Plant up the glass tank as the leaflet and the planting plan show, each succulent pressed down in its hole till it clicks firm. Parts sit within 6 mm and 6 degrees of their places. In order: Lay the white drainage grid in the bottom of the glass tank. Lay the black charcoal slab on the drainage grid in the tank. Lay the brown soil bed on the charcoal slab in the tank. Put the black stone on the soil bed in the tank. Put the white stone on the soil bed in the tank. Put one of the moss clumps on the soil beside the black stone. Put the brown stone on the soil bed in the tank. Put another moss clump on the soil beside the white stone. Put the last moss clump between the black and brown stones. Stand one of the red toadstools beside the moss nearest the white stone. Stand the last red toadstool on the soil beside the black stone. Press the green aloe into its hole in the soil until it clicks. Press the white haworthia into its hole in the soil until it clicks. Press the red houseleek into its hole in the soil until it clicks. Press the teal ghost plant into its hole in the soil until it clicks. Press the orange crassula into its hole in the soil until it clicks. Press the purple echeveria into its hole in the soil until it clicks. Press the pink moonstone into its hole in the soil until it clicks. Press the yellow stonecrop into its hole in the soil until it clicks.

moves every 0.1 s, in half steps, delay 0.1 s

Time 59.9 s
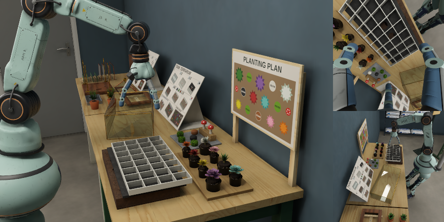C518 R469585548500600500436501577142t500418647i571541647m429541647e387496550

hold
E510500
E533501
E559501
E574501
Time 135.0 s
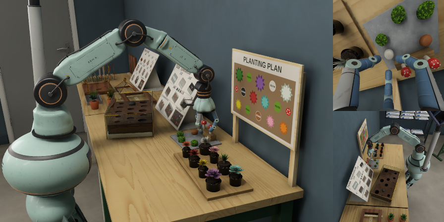C518 R531634597501600500555500583039t500472646i523513647m476514646e460526577

R500518502
R500536502
R500542502
R500540500
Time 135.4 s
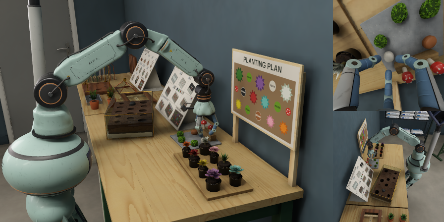C518 R530640597501600500555500583039t500472646i523513647m476514646e461528578

R500536500
R500530500
R500518500
hold
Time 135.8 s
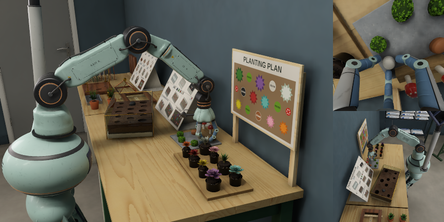C518 R531647597501600500555500583039t500472646i523513647m476514646e463532578

hold
Rt500506500i495497500m505497500
Rt500512500i490494500m510494500
Rt500509500i493496500m508495500
Rt500503499i495497498m505497498
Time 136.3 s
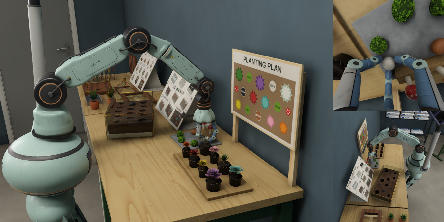C518 R531647597501600500555500583030t500477647i520511647m480512647e464533578

Rt500504497i491495495m508496495
Rt500507496i489494494m511494494
Rm510495495
hold
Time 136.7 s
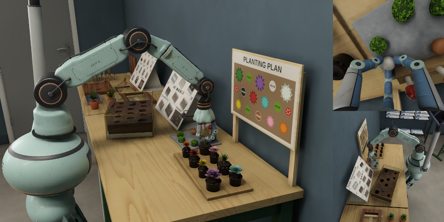C518 R531647597501600500555500583026t500479646i518510647m482510646e464533578

hold
R500476502t500506497
R497452504500504500500
R486430510500514502500
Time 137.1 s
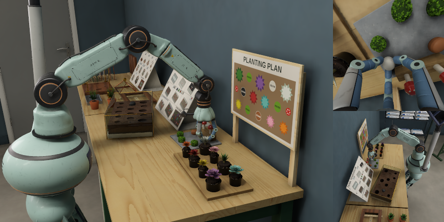C518 R531643597501600500556500583025t500480646i518510646m482510646e463532578

R474420522500520502500
R457420538500524500500
R442428547500526500500
R432438556500526502500
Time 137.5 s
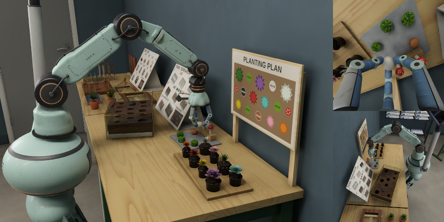C518 R523627603501600500568499573025t500479646i518510646m482510646e456520579

R427448561500526502500
R423460563500526502500
R421466564500526502500
R420474566500526500500
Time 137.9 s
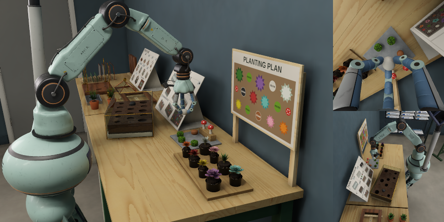C518 R507617616501600499581500559025t500479646i518510646m482510646e443508584

R420478568502526500500
R418484570502526502500
R418490570502526502500
R418496570500526502500
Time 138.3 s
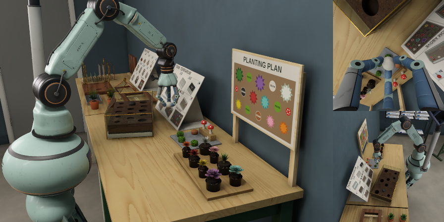C518 R489613631501600500591499542025t500479646i518510646m482510646e433501588

R416500569500528502500
R418510568502526500500
R418518566502526500500
R425532561500526502500
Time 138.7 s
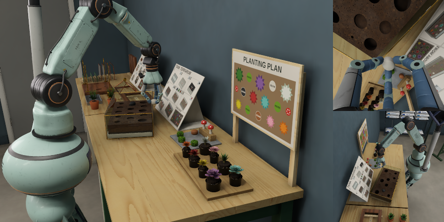C518 R471614646501600500597499523025t500479646i518510646m482510646e425499594

R436544555500524502500
R457550538502518500500
R477544517502514500500
R491526505
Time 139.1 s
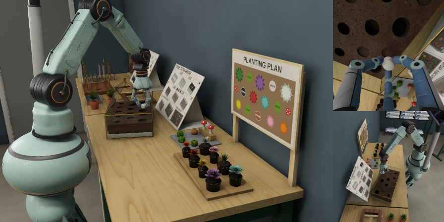C518 R459623656501600500600499507025t500479646i518510646m482510646e422502602

hold
hold
hold
R500516500
R500530500
